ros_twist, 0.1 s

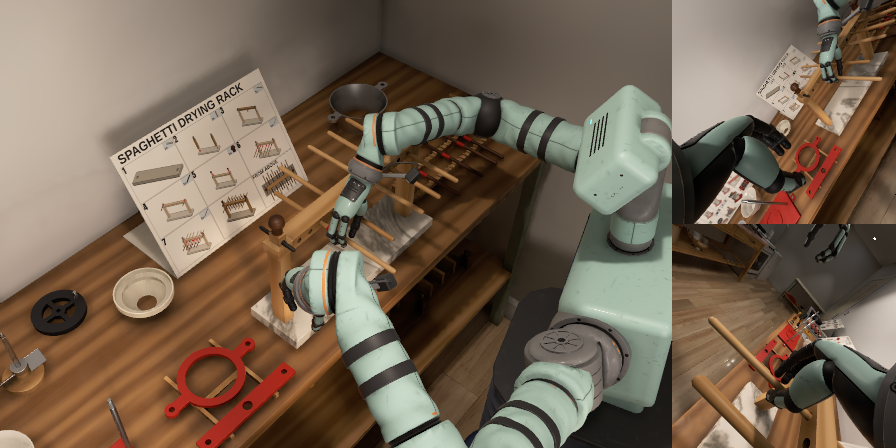R 509 49 245, 3 10 -99, 22 97 11, 18, tips 13 24 104, 18 54 105, 4 55 105. L 440 331 386, 0 0 -100, -87 50 0, 35, tips 12 -16 105, 18 -63 105, 4 -63 105. Base. Camera 115 905 1250, 30 -63 -72, -90 -44 1

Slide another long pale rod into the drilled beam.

right_twist: {linear: {x: -0.049, y: 0.012, z: 0.000}, angular: {x: 0.00, y: 0.00, z: 0.00}}
right_gripper: {position: 0.018}
right_thumb: {thumb_x: 0.000, thumb_y: 0.000, thumb_z: 0.000}
right_index: {index_x: 0.000, index_y: 0.000, index_z: 0.000}
right_middle: {middle_x: 0.000, middle_y: 0.000, middle_z: 0.000}
left_twist: {linear: {x: 0.000, y: 0.000, z: 0.000}, angular: {x: 0.00, y: 0.00, z: 0.00}}
left_gripper: {position: 0.034}
left_thumb: {thumb_x: 0.000, thumb_y: 0.000, thumb_z: 0.000}
left_index: {index_x: 0.000, index_y: 0.000, index_z: 0.000}
left_middle: {middle_x: 0.000, middle_y: 0.000, middle_z: 0.000}
cmd_vel: {linear: {x: 0.000, y: 0.000}, angular: {z: 0.00}}
